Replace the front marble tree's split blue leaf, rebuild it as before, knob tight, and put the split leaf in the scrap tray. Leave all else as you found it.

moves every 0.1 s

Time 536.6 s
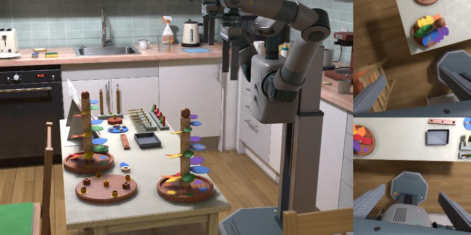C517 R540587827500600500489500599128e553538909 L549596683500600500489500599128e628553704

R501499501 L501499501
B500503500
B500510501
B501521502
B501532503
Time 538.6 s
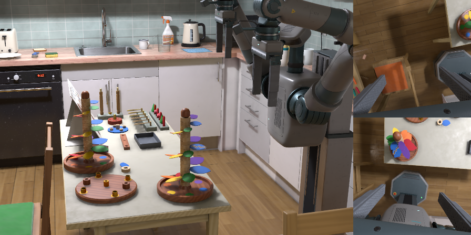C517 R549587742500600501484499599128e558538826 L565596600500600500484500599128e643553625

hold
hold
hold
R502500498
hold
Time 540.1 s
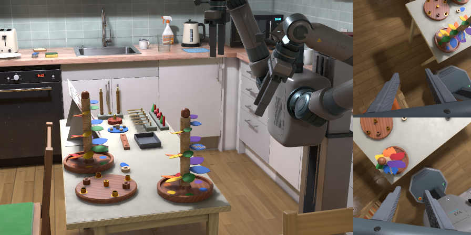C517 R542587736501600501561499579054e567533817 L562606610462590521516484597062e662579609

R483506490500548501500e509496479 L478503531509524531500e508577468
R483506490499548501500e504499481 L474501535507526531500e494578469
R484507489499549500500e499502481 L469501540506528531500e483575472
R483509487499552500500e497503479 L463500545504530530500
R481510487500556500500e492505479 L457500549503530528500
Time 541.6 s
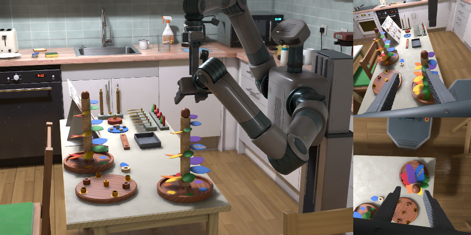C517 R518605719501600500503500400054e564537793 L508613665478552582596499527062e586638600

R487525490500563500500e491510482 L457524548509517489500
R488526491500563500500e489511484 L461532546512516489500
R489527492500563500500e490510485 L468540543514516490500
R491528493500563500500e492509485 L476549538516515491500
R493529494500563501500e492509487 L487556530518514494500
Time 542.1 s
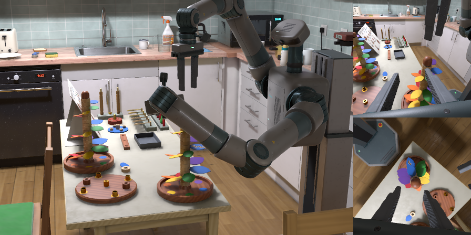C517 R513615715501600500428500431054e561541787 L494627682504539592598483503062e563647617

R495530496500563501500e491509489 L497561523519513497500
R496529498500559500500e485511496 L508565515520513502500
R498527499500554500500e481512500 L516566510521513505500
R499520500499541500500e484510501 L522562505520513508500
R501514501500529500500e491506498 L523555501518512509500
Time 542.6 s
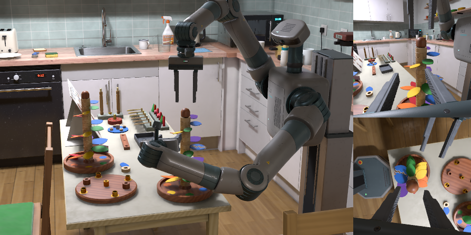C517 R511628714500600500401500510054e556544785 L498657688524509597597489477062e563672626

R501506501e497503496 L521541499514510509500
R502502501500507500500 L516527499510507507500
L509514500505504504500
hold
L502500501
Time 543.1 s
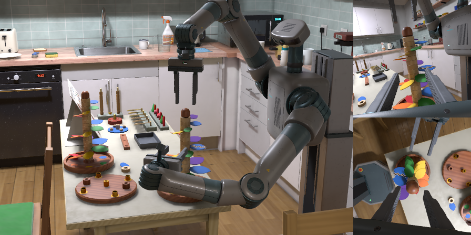C517 R511629713500600500402500520054e556544785 L502667687532500595595500468062e565681630

hold
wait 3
R501499502
R502498503 L501498502
L501497502
hold
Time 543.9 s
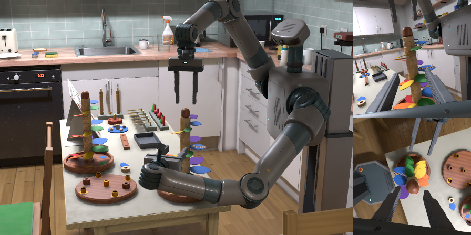C517 R511629714500600500402500519054e556544785 L502666687532500595595500468062e565681630

hold
hold
L504499508
L506499516
L511498529500499500500
R501500501 L514498538
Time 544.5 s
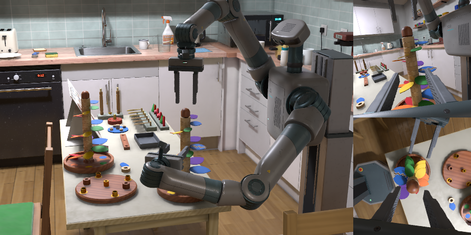C517 R512629714500600500402500519054e556544785 L504666692531500595595500469062e566683630

R501506501 L516498545
R500514501 L516499547
R500524501 L515499546e506514507
R499529500 L514499542
R500526500 L511499532
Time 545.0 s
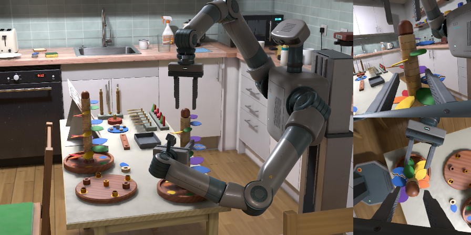C517 R511636714500600500402500519054e555545784 L510666710531500595595500469062e569690633

R500519500 L508499522
R501510502 L504499512
hold
hold
R501499501
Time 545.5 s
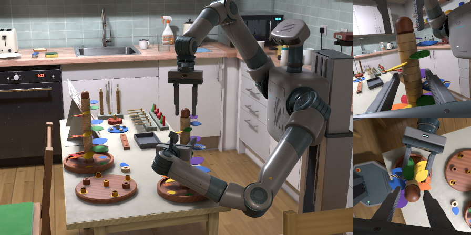C517 R511641714500600500402500519054e553546783 L512666716531500595595500469062e570692634

R501499501500500500460 L501499501500499500465
R501499501500500500460
R501499501500500500460
R501499501500500500490
R501499501500500500490
R501499501500500500490
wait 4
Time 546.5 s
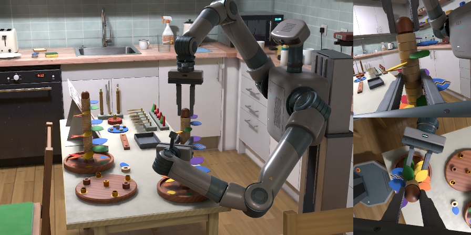C517 R511641714500600500402500519035e553546783 L512666716530500595595500470039e570692634

R501499501500475500500
R501499502500450500500
R501499502500431500500
R501499502499425500500
R501499502499424500500
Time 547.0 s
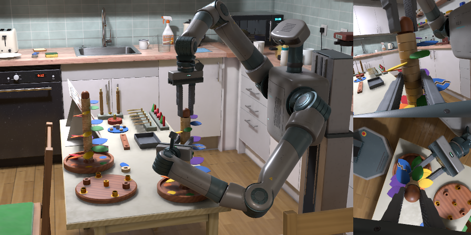C517 R511641713500600500416500446035e545551789 L512666716530500595595500470039e570692634

R501499502500424500500
R502499502500424500500
R502499502500424500500e472526512
R502499502500424500500
R502499503500424500500
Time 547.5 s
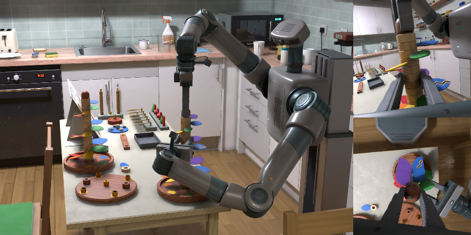C517 R511641713499600500500500400035e533561795 L512666716530500595595500470039e570692634

R502499503500424500500
R501499503500424500500e477528505
R501500503501424500500
R502500503501424500500
R502500503501424500500
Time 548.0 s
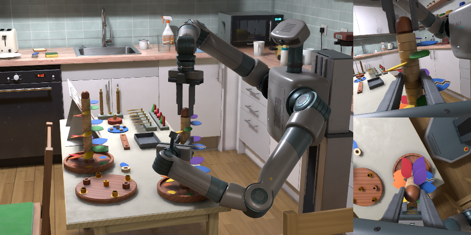C517 R511641713500600499594500466035e523572798 L512666716530500595595500470039e570692634

R502500503501424500500e484526499
R501500503501424500500
R501500503501423500500
R501500503501423501500
R501500503500424501500e489522497
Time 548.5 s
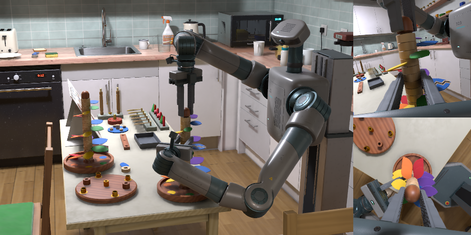C517 R511641713500600499579500562035e517582798 L512666716530500595595500470039e570692634

R501500503500424501500
R500500503500424501500
R500500502501424501500
R500500502501424501500
R500500502500425501500e494517495
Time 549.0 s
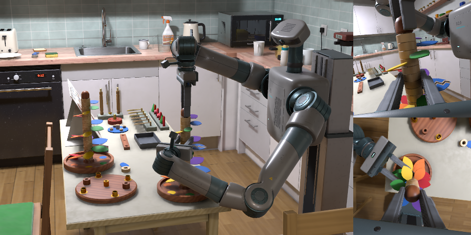C517 R511641713500600500480500598035e514591797 L512666716530500595595500470039e570692634

R500500502500429500500
R500500503500448500500
R501500502500474500511
R501500502500511500500e503491501
R501499501500542500500
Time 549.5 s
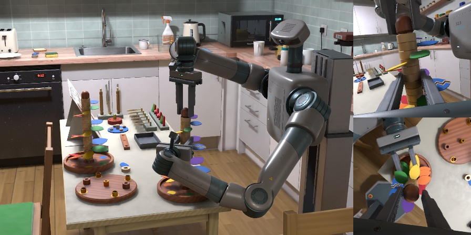C517 R511641714500600500431501572046e512594796 L512666716530500595595500470039e570692634

R502498501500563500500
R502499501500572500500
R501499501500575500500e508481502
R501499501500576500500
R500498501500577500500
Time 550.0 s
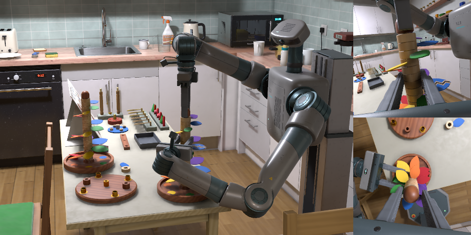C517 R511641714500600500517500598046e516585798 L512666716530500595595500470039e570692634

R501499501499577500500
R501499502499577500500e510480501
R501499502499576500500
R501499501500576500500e514477499
R501499501500576500500
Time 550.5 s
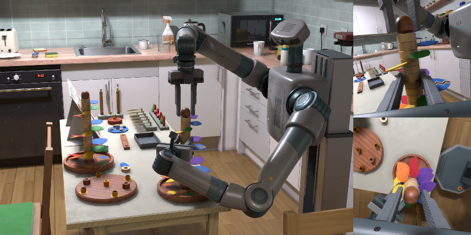C517 R511641714500600500596500527046e521576798 L512666716530500595595500470039e570692634

R501499501500576500500
R501499501499576500500e517477497
R501499501499576500500
R501499501499576500500
R501498501500576500500e521476491
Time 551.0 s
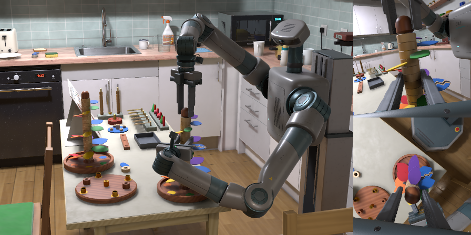C517 R511641714500600500567500426046e528565797 L512666716530500595595500470039e570692634

R500498501500577500500
R500498501500577500500
R501499501500576500500e526477486
R501499502500576500500
R501499502500576500500
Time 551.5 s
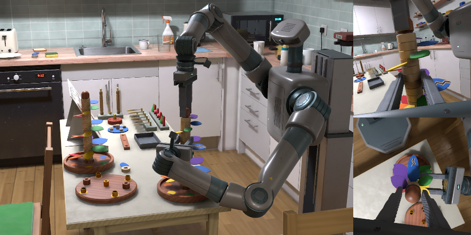C517 R511641714500600500462500407046e539555792 L512666716530500595595500470039e570692634

R501499501500576500500
R501499501500576500500
R501499501500576500500
R501499501500575500500e534486474
R501499502500556500500
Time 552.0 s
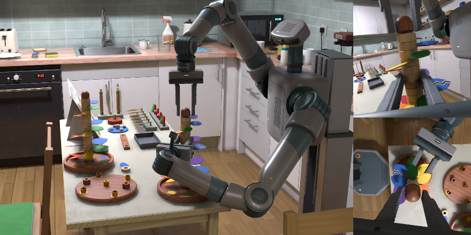C517 R511641714500600500400500493046e553547784 L512666716530500595595500470039e570692634

R500498501500532501500
hold
hold
hold
hold
R502500501500475500460e475511516
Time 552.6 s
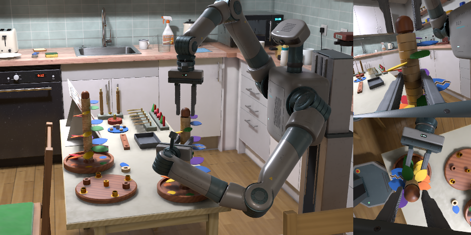C517 R511641714500600500402500521046e557545780 L512666716530500595595500470039e570692634

R502500501500450500460
R501500502500431500465
R501500502500425500500
R502500502500423500500
R502500502500423499500
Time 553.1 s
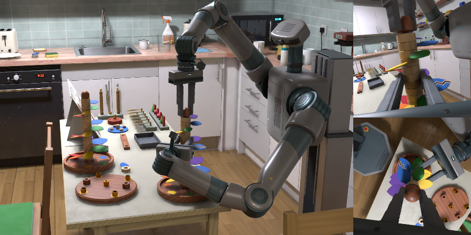C517 R511641713499600500415499448035e543552790 L512666716530500595595500470039e570692634

R502500502500423499500
R502500502500423499500e469528512
R502500502500423500500
R502500502500423500500
R502500503500423500500
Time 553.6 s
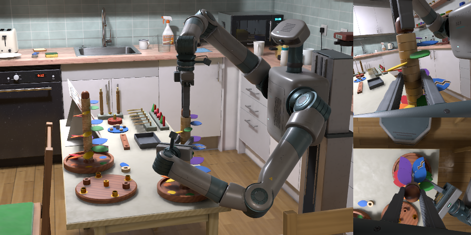C517 R511640713499600499521499402035e531562796 L512666716530500595595500470039e570692634

R502500503500423500500
R502500503501423500500e478529503
R502501503501423500500
R502501503501427500500
R501501503501431500500e487521499
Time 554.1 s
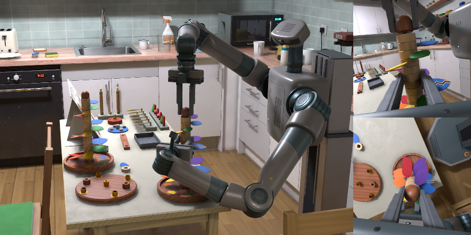C517 R511640713500600499597500475035e522573799 L512666716530500595595500470039e570692634

R501501503501431500500e490517498
R501501504501428500500
R501501504501425501500
R501501504500424501500e488523498
R500501503500424501500e489522497
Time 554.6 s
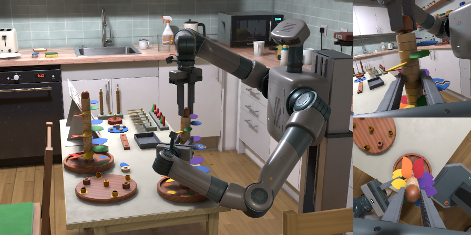C517 R511640713500600499571500571035e518581798 L512666716530500595595500470039e570692634

R500501503500423501500
R500501503500423501500
R500500503500423501500
R500500502500424501500
R500500502500425501500e493519495
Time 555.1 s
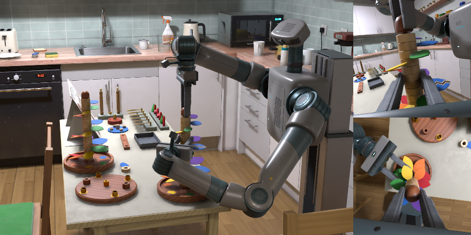C517 R511640713500600500468500595035e514590797 L512666716530500595595500470039e570692634

R500500502500438501500
R500500502500462500500
R500500502500496500511e504490501
R500500502500532500500e508479504
R501500502500558500500
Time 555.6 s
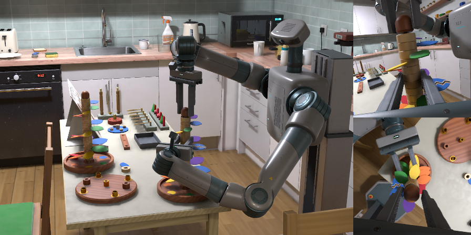C517 R511640714500600500433500574046e514590797 L512666716530500595595500470039e570692634

R501499501500571500500
R501499501500575500500e509480502
R501499501500576500500
R501499501499575500500
R501499501499571500500e511480501
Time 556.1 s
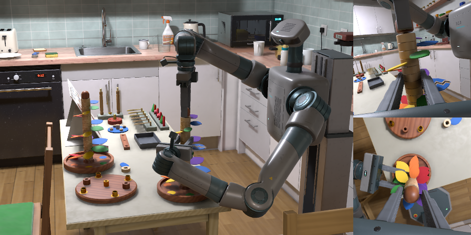C517 R511641714500600500532500595046e518580798 L512666716530500595595500470039e570692634

R501499502499568500500e508486501
R501498502500569500500
R501499501500572500500
R501499501500574500500
R501499501500576500500e516478497
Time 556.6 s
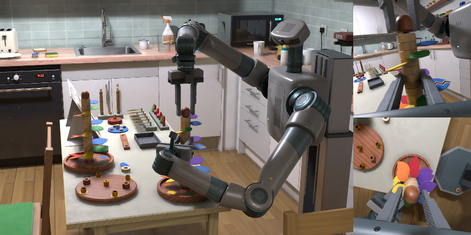C517 R511641714500600500598500521046e523573798 L512666716530500595595500470039e570692634

R501499501499576500500
R501499501499576500500
R501499501500576500500e521476493
R501499501500576500500
R501498501500576500500
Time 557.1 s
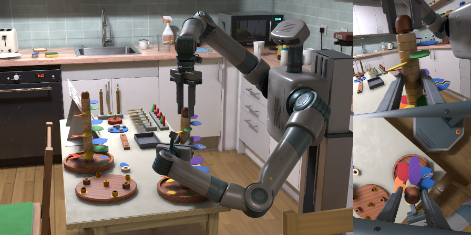C517 R511641714500600500570500429046e531562796 L512666716530500595595500470039e570692634

R501498501500576500500e525477487
R500499502500576500500
R500499502500577500500
R501499501500576500500e530480481
R501498501500576500500
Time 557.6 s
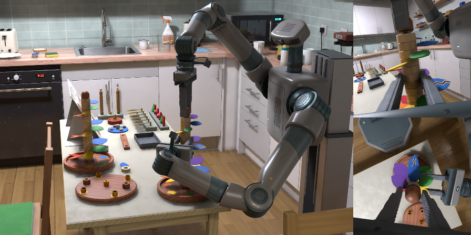C517 R511641714500600500456500410046e543552790 L512666716530500595595500470039e570692634

R501498501500576500500
R500499501500576500500
R500499501500576500500
R500499501500570500500
R501499502500549500500
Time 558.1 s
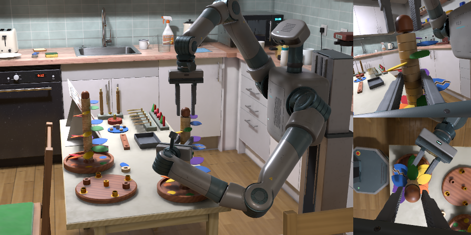C517 R511641714500600500401500489046e557545781 L512666716530500595595500470039e570692634

R501499502
R501499502500508500500
hold
hold
R501499501500496500460
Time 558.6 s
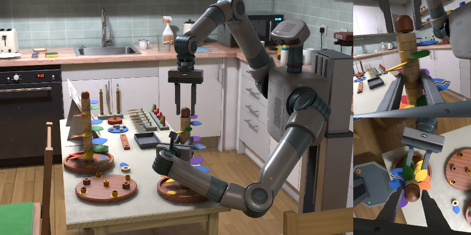C517 R511640714500600500402500521046e560544778 L512666716530500595595500470039e570692634

R502499501500475500460e472510518
R501499501500451500460e457517529
R500499501500433500490
R500499501500426500490
R502499501500424500490
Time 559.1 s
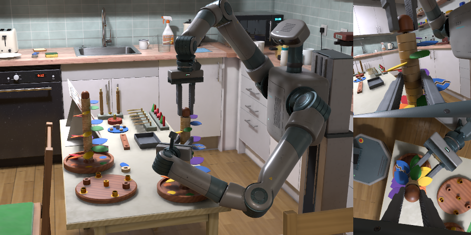C517 R511640714500600501410500457035e547549787 L512666716530500595595500470039e570692634

R502499501499423500500
R502499501499423499500
R502499501500423499500
R502499501500423499500
R503499502500423500500e473527509
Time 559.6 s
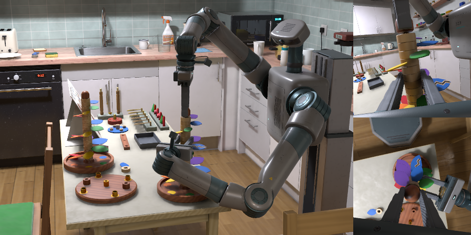C517 R511640713499600500499500400035e534560795 L512666716530500595595500470039e570692634

R503499502500423499500
R503499503500423500500
R502500503501424500500
R502500503501424500500e480527502
R501500503501424500500
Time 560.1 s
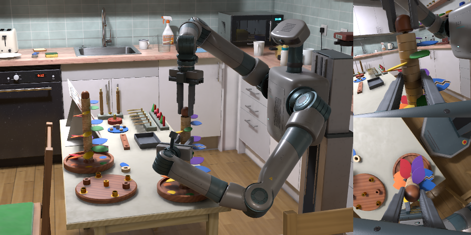C517 R511640713499600499589500455035e524570798 L512666716530500595595500470039e570692634

R501500503501424500500e486523499
R501500503501427500500e489519498
R501500503501431500500
R501500503501432501500
R501500503501429501500
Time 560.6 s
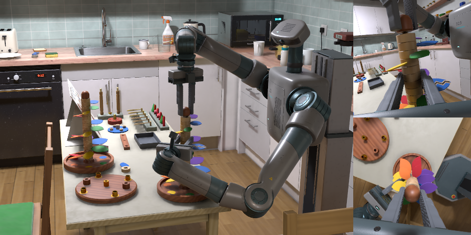C517 R511640713500600499583500555035e519578798 L512666716530500595595500470039e570692634

R501500503501426501500e489522497
R500500503500424501500
R500500503500423500500
R500499503500423500500
R500500502500424501500e492519495
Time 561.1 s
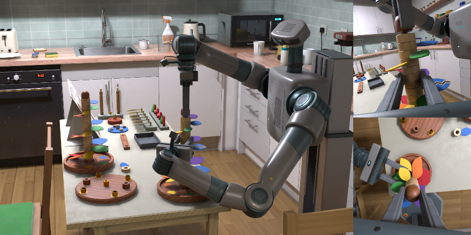C517 R511640713500600500489500599035e515588797 L512666716530500595595500470039e570692634

R500500502500425501500
R500500502500439501500
R500499502500462501500
R500499501500496500511e504491501
R500499501500530500500e509478503
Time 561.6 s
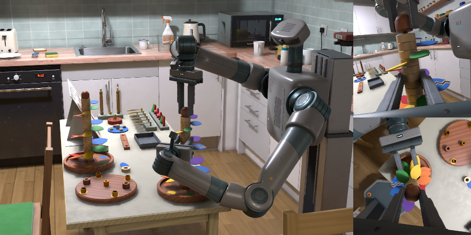C517 R511640713500600500424500566043e513592796 L512666716530500595595500470039e570692634

R501499501500555500500
R501499501500567500500
R501499501500571500500
R500499502500572500500e510480502
R501499501499572500500
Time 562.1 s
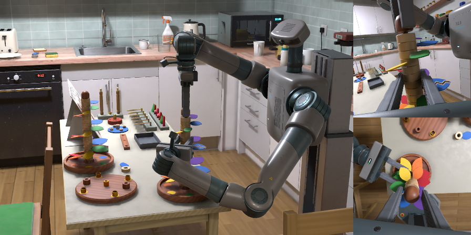C517 R511640713500600500494500600046e517582798 L512666716530500595595500470039e570692634

R501499501499571501500
R501499501500570500500
R501499502500568500500
R501499501500567500500
R501499501499568500500
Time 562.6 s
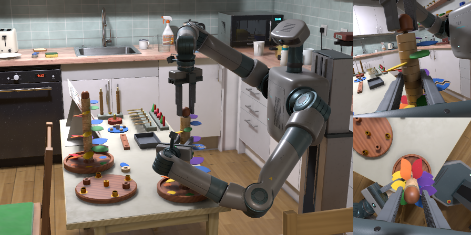C517 R511640714500600500588500548046e522573798 L512666716530500595595500470039e570692634

R501499501499569500500
R501498501499571500500
R501499501500562500500
R501499501500541500500
R501499501500511500460
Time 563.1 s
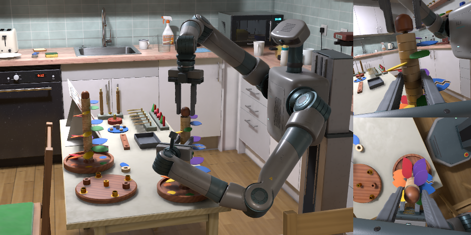C517 R511640713500600500593500464046e528566797 L512666716530500595595500470039e570692634

R501499502500476500460e493509501
R501499502500450500490
R501499502500435500490
R501499502500430500490e483524502
R501499502500429500500
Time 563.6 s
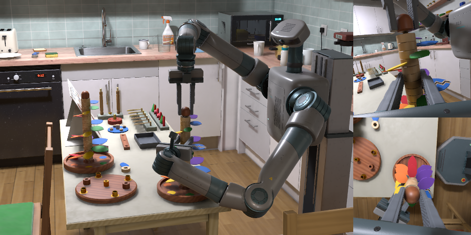C517 R511640713500600500598500521035e523572798 L512666716530500595595500470039e570692634

R502499502500428500500
R502499502500428500500
R501499501500428500500e488523498
R501499501500429500500
R501499502500429500500
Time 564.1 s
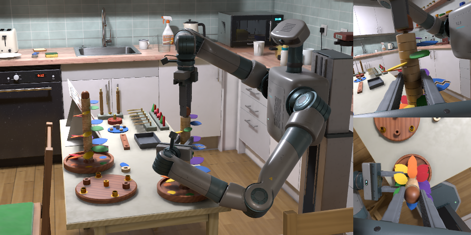C517 R511640713500600500531500595035e518581798 L512666716530500595595500470039e570692634

R502499502500429500500
R502499502500429500500e491520496
R502500502501429500500
R502498502501437500500
R502495502501458500500
